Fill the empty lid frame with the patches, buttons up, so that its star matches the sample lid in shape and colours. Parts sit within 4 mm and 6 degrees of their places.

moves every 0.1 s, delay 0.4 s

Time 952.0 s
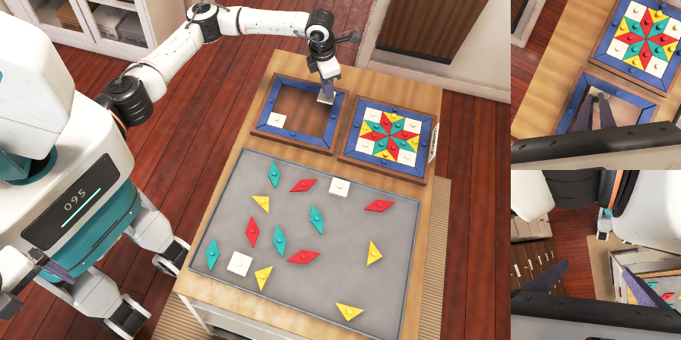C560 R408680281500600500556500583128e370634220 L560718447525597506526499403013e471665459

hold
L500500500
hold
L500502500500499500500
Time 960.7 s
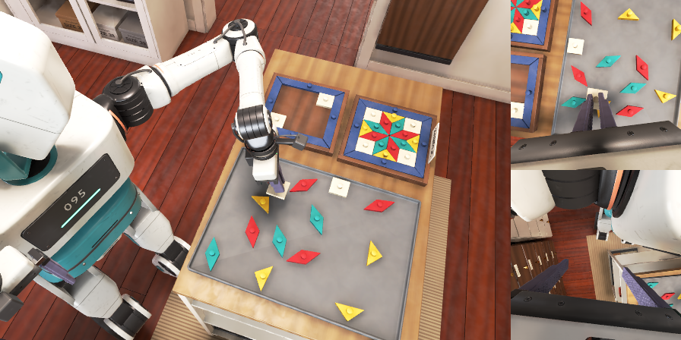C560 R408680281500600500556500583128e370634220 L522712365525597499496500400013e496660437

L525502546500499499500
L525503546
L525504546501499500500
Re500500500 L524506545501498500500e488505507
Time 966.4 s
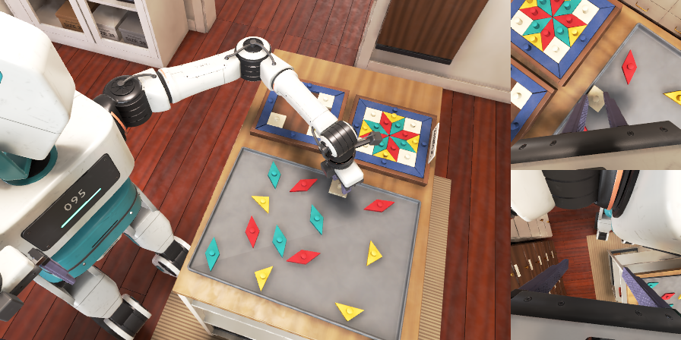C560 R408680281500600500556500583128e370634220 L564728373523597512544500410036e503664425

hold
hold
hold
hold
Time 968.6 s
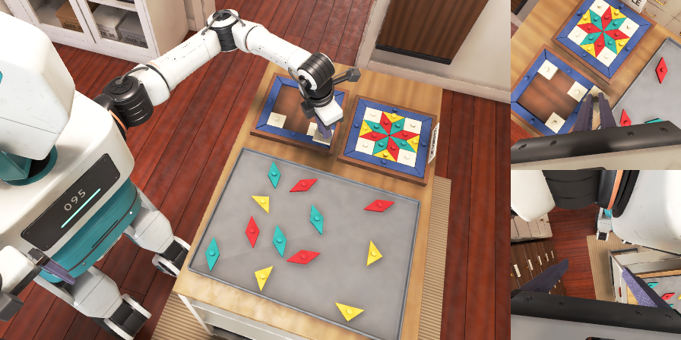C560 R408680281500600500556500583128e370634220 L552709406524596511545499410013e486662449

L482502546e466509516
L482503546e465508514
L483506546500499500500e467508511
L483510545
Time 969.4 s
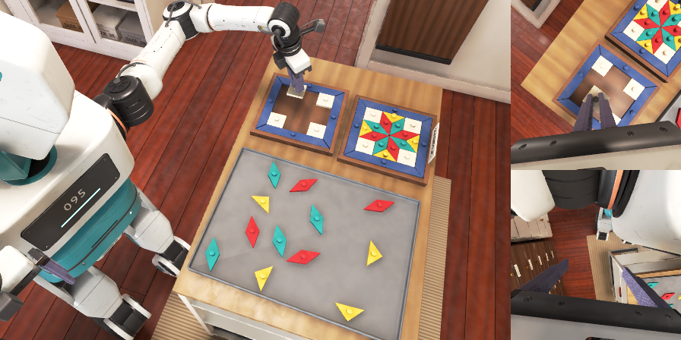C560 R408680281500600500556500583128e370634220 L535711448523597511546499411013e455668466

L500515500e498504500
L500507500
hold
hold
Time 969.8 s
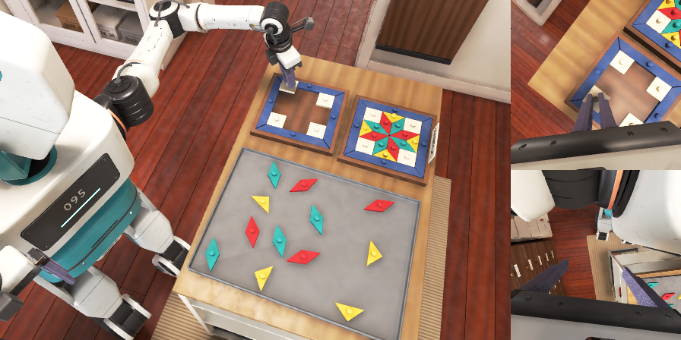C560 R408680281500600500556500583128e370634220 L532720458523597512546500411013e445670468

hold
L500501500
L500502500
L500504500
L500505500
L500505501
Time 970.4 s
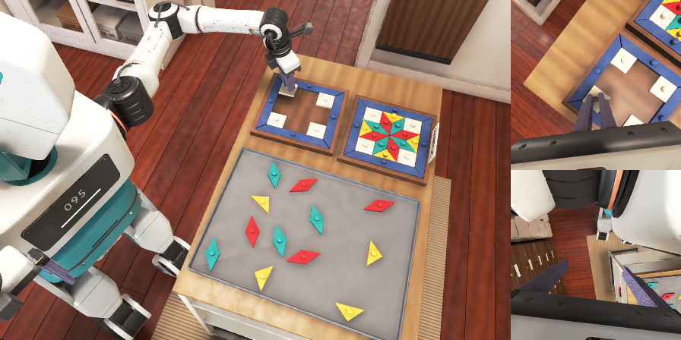C560 R408680281500600500556500583128e370634220 L532723458523597512546500411013e444671468

L499504502
L499504503
L500504502
hold
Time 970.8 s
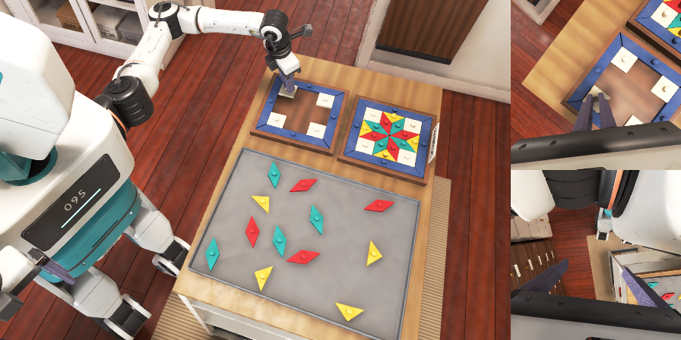C560 R408680281500600500556500583128e370634220 L532724458523597512546500411013e444671468

L500501500
hold
hold
L500500500500500500510
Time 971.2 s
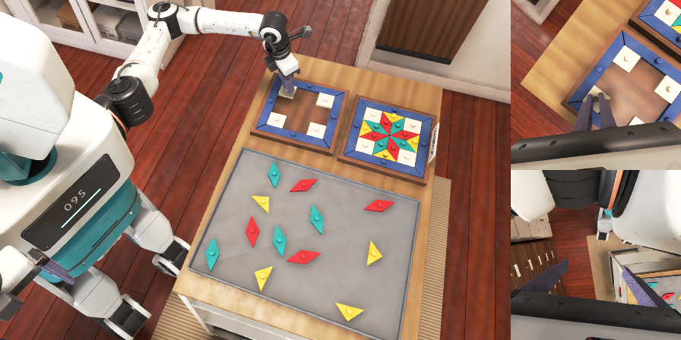C560 R408680281500600500556500583128e370634220 L531726459523597512546500411013e443671468

L500500500500500500508
hold
hold
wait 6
L500497500
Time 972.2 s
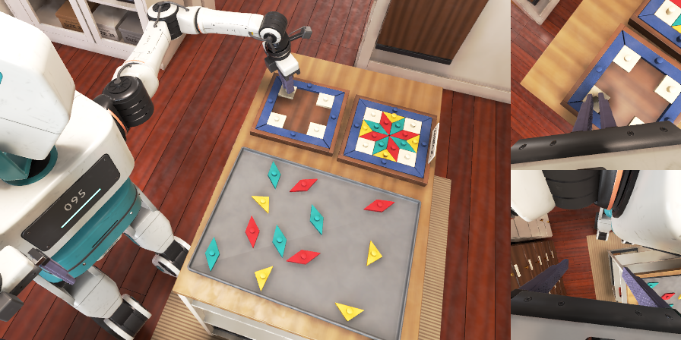C560 R408680281500600500556500583128e370634220 L531726459523597512546500411019e443671468

L500488500
L499482494500501500514
L497481479500504501500e507499499
L495483465500507501500e510502498
L494488454500508501500
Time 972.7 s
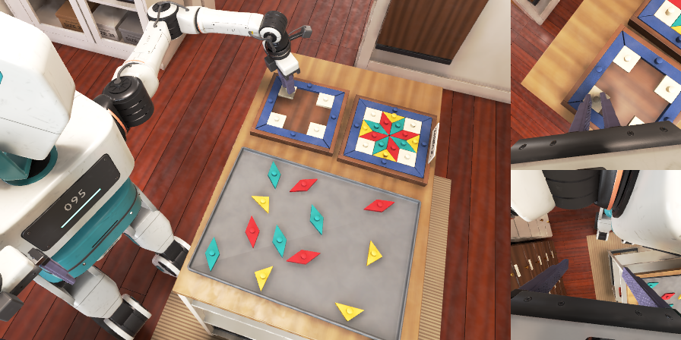C560 R408680281500600500556500583128e370634220 L531725459523597512546500411021e443671468

L493492448499509502500
L492495447499510502500
L492497446499510502500e522496495
L492497446499510502500e527498492
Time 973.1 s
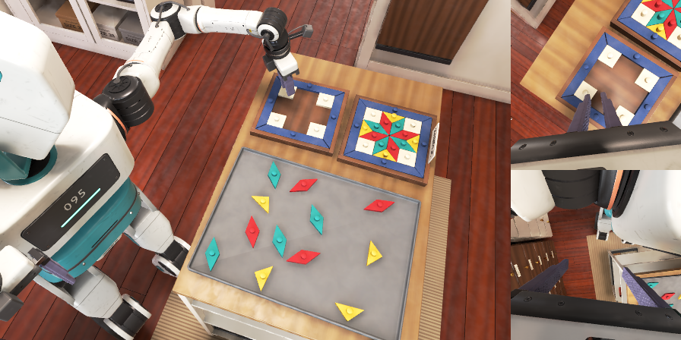C560 R408680281500600500556500583128e370634220 L530717447524597510540500408035e446671468

L493497447499510502500
L493498447499510501500
L492500446499510501500
L492499446499510502500
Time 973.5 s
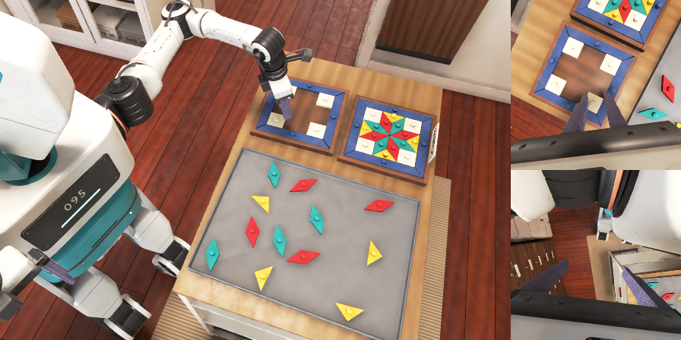C560 R408680281500600500556500583128e370634220 L526715423522597506526500403035e454669466

L493499446499510502500
L493500446499510501500
L492500446499510501500
L492501447500510502500
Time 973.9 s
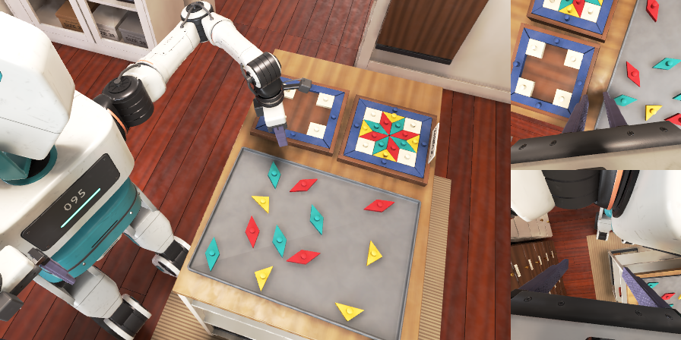C560 R408680281500600500556500583128e370634220 L523714399521598502511500401035e468666461

L493501447500510502500e535490461
L493501446499510501500
L493501446499509501500
L492503447500509501500
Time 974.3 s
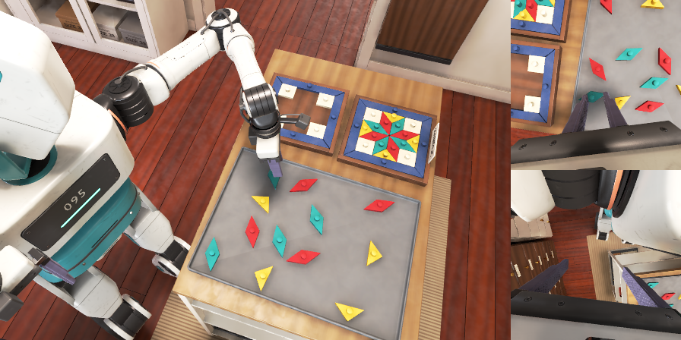C560 R408680281500600500556500583128e370634220 L520714375519598499495500400035e485662449

L493503447500510501500
L493504447499510501500e517494454
L493505447499509501500
L493505447500508501500
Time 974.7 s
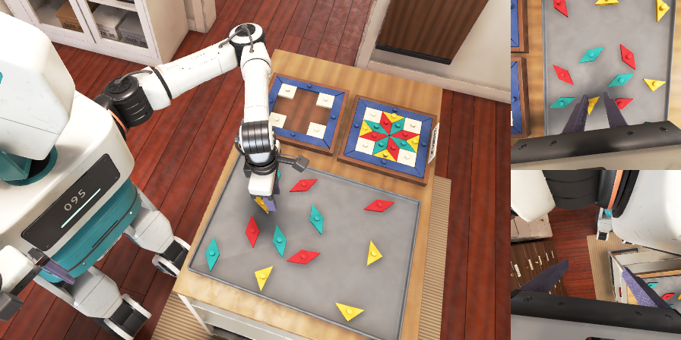C560 R408680281500600500556500583128e370634220 L516715351517599497481500402035e500658430

L493507450500507501500
L494509459499506500500
L496511471499504500500
L498512484
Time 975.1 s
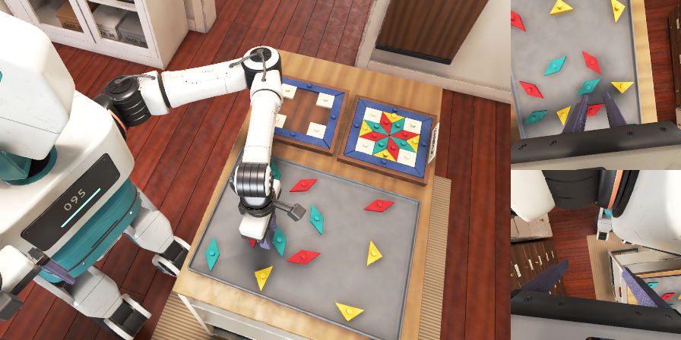C560 R408680281500600500556500583128e370634220 L513717327514599496467501406035e508656408

L500511494
hold
L500501500
hold
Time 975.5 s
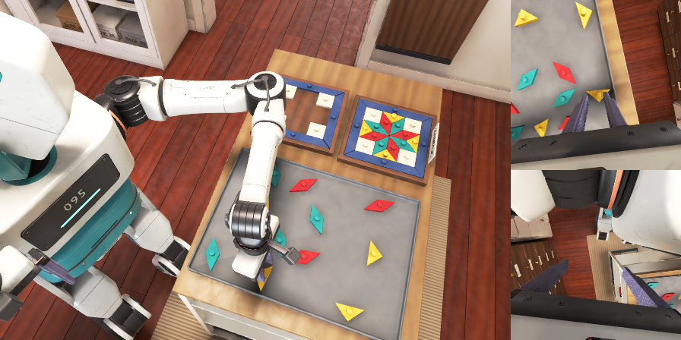C560 R408680281500600500556500583128e370634220 L511721311513599495460501408035e510657390

hold
L500506500
L500512500
L500513500
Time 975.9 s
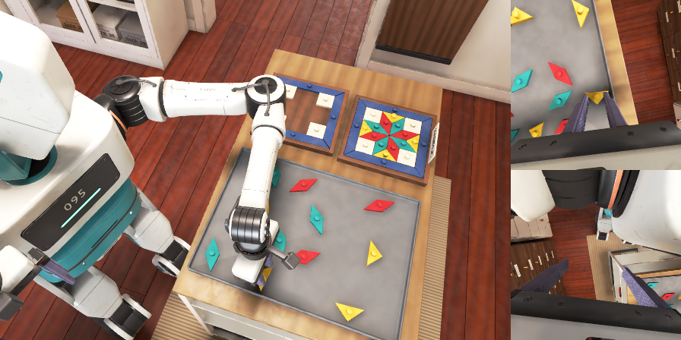C560 R408680281500600500556500583128e370634220 L511723310513599495460500408035e510659389

L500511500
L500506500
L500502500
hold
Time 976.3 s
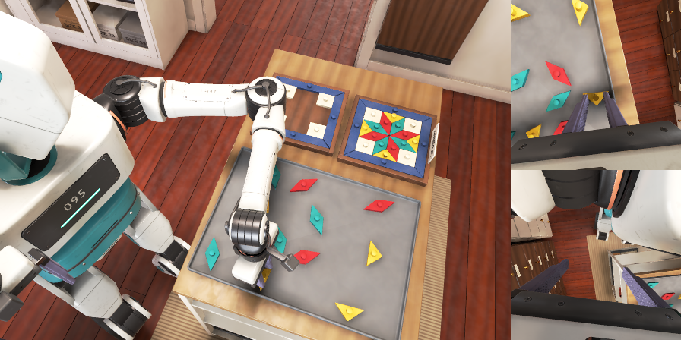C560 R408680281500600500556500583128e370634220 L511727310513599495460500408035e511660389

L500500500500500500472
hold
hold
hold
hold
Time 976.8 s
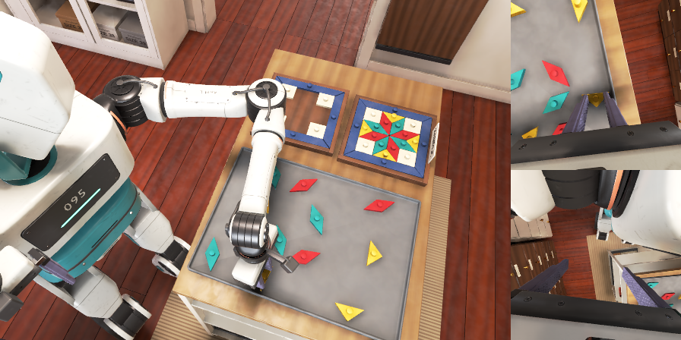C560 R408680281500600500556500583128e370634220 L511729310513599494460500408035e511661389

hold
hold
L500500500500500500504
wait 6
L500491500
L501481502
L504475512
L509474523500499500500
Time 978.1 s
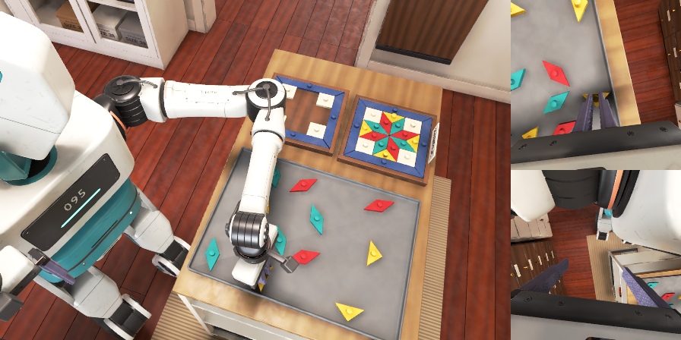C560 R408680281500600500556500583128e370634220 L511729310513599495460500408013e511661389

L514479536
L518486545500498501500e494493545
L519491549500498501500e491496549
L519493550501498500500
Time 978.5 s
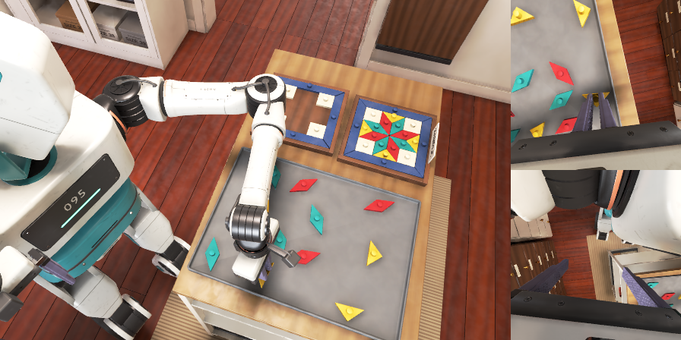C560 R408680281500600500556500583128e370634220 L511722312513599494460500408013e511658391

L519495550501498500500
L520496550501498500500
L520496551501498500500
L520497551501498500500
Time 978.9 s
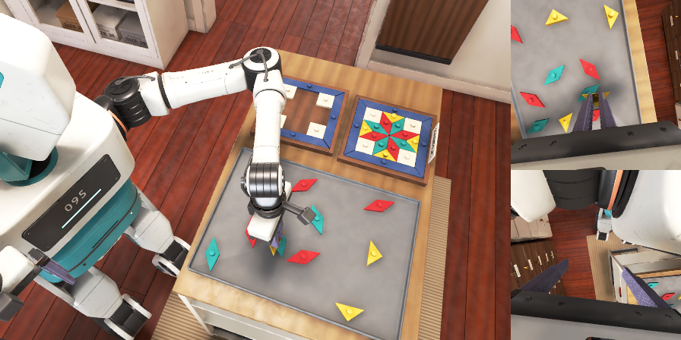C560 R408680281500600500556500583128e370634220 L519715331513599494462499407013e508656410

L520498550500498500500
L520499550500497500500
L520500550
L520500550501498500500
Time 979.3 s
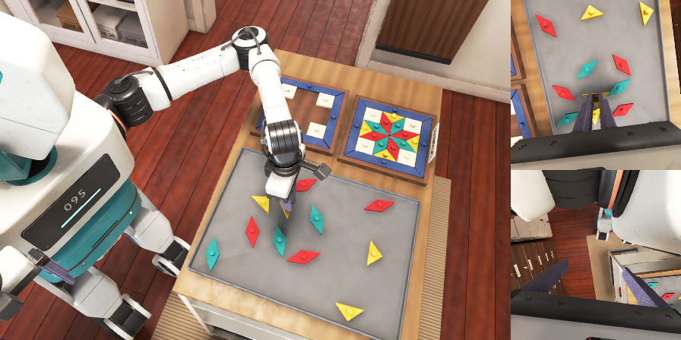C560 R408680281500600500556500583128e370634220 L527712354513599495465499406013e501658429

L520500550501498500500
L519501550501498499500
L519502550501498499500
L520502550500498500500
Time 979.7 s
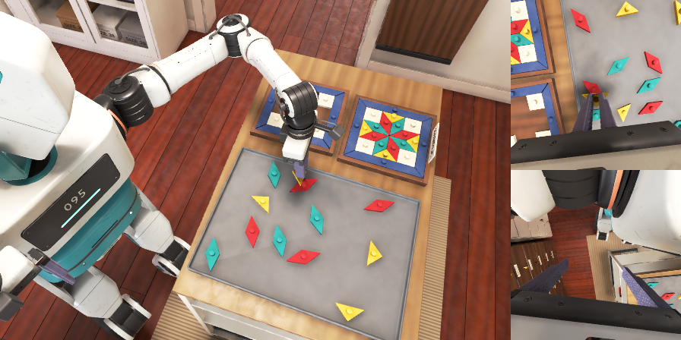C560 R408680281500600500556500583128e370634220 L536712376513599495468499405013e491661443

L520503550500498500500
L520504550501498499500
L520506549501498499500
L519509547
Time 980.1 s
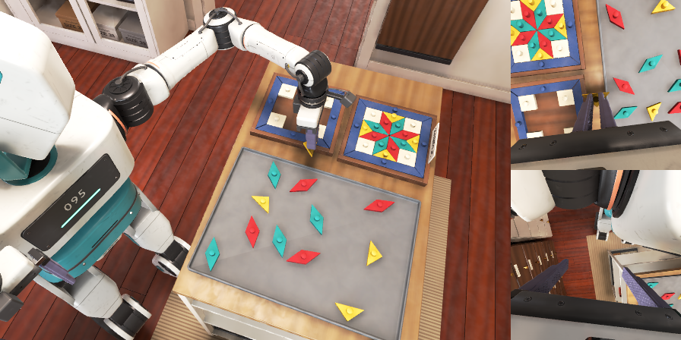C560 R408680281500600500556500583128e370634220 L545712399513599496471500404013e482663451

L515513537
L510517524501499499500
L505517512
L501514504
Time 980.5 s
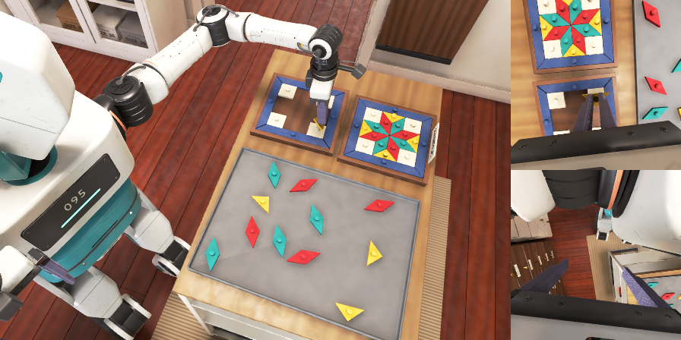C560 R408680281500600500556500583128e370634220 L554714421513599496473499404013e478663455

L500508500
hold
hold
hold
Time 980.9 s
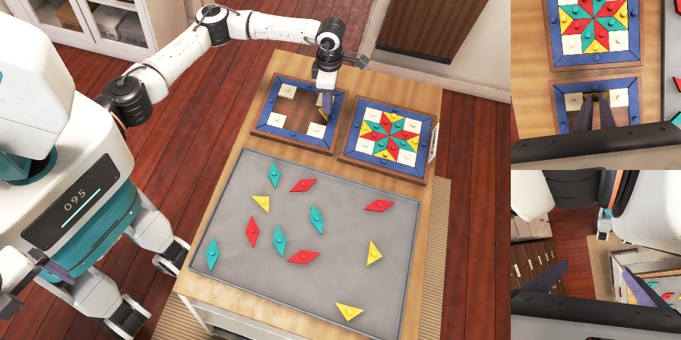C560 R408680281500600500556500583128e370634220 L558721433513599496474500403013e477664455

hold
L500502499
L500504499
L500505500
L500505500
L501505500
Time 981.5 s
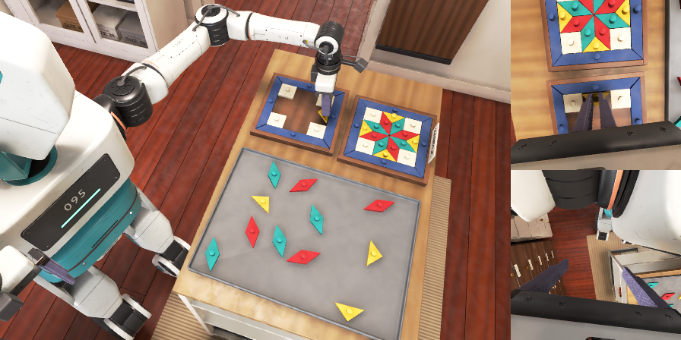C560 R408680281500600500556500583128e370634220 L558723433514599496474500403013e477664455

L502504499
L502503499
L501502500
hold
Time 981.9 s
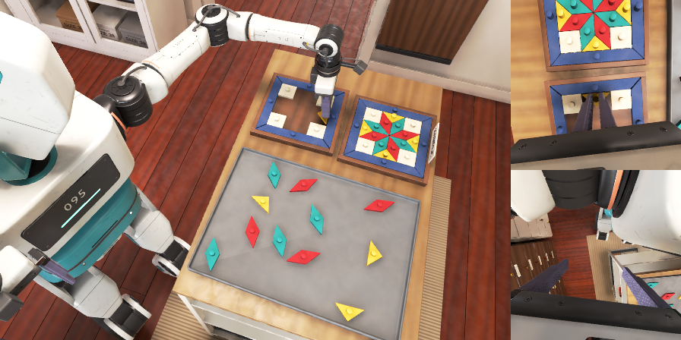C560 R408680281500600500556500583128e370634220 L558725433514599497474500403013e477664455

hold
L500501500500500500510
L500501500500500500509
hold
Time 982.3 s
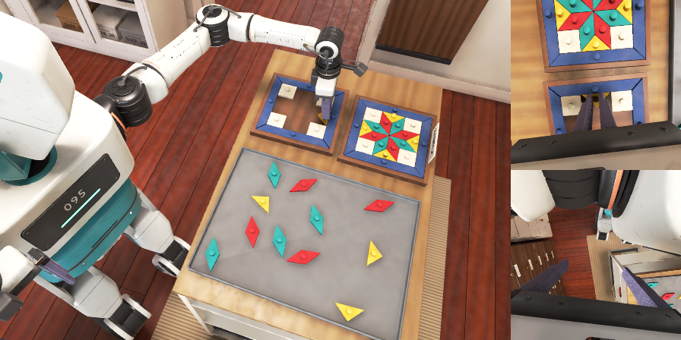C560 R408680281500600500556500583128e370634220 L559727433514599496474500403013e477664455

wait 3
L500495500
L500487500
L501479496500500500514
L502473488
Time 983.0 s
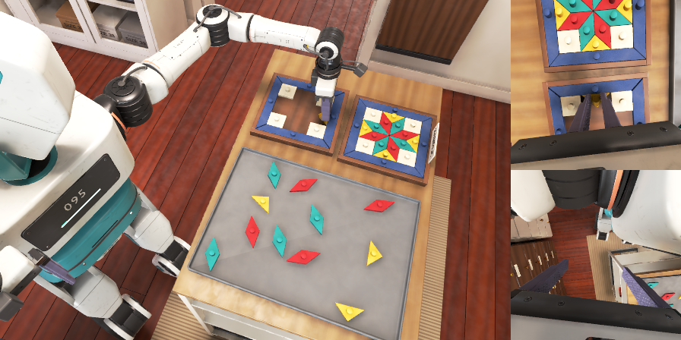C560 R408680281500600500556500583128e370634220 L559727433514599496474500403022e477664455

L505475476500501499500
L508483462500502499500
L509490453499502499500
L510494450499502498500
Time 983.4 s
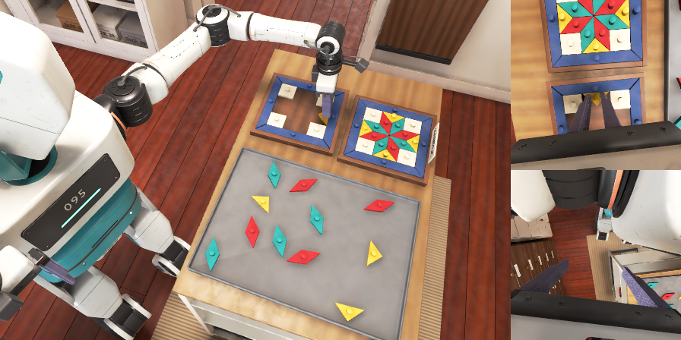C560 R408680281500600500556500583128e370634220 L559721432514599496474500403022e478663455

L510496450500502498500
L510496450500503498500
L510497450499503498500
L509498450
